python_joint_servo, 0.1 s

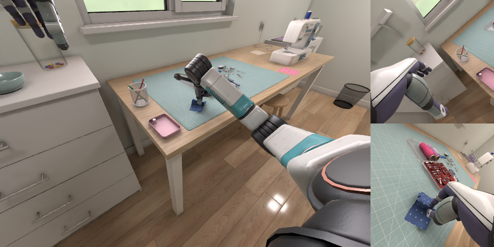R joints 42 47 -14 98 17 -107 65, 565 -464 813, -1 1 -100, 46 -89 -2, 0, tips 15 40 121, 17 55 121, 7 33 70, -8 29 64, -17 31 56. L joints 127 16 -79 93 82 -99 76, 524 -50 1134, 0 0 -100, -100 0 0, 93, tips 15 10 122, 21 -103 119, 4 -105 123, -13 -106 119, -28 -102 98. Torso joints 266. Camera 149 -51 1179, 60 -46 -65, -61 -79 0
right.servo_j([0.734, 0.819, -0.239, 1.712, 0.303, -1.861, 1.140])
right.gripper.move(0.000)
right.move_thumb(0.015, 0.040, 0.121)
right.move_index(0.017, 0.055, 0.121)
right.move_middle(0.007, 0.033, 0.070)
right.move_ring(-0.008, 0.029, 0.064)
right.move_little(-0.017, 0.031, 0.056)
left.servo_j([2.219, 0.278, -1.374, 1.627, 1.431, -1.734, 1.326])
left.gripper.move(0.093)
left.move_thumb(0.015, 0.010, 0.122)
left.move_index(0.021, -0.103, 0.119)
left.move_middle(0.004, -0.105, 0.123)
left.move_ring(-0.013, -0.106, 0.119)
left.move_little(-0.028, -0.102, 0.098)
torso.move(0.266)

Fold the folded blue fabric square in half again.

right.servo_j([0.737, 0.823, -0.235, 1.714, 0.307, -1.865, 1.136])
right.move_thumb(0.016, 0.053, 0.116)
right.move_index(0.019, 0.043, 0.117)
right.move_ring(-0.008, 0.029, 0.062)
right.move_little(-0.016, 0.031, 0.057)
left.servo_j([2.219, 0.276, -1.373, 1.628, 1.431, -1.733, 1.326])
